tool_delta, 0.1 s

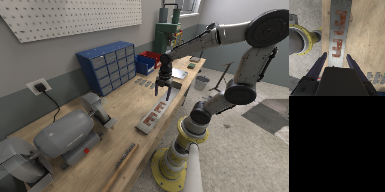R 108 411 464, 0 100 0, -82 0 58, 66. Camera 514, 0 66 75, 100 0 0

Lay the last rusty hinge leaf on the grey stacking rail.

done
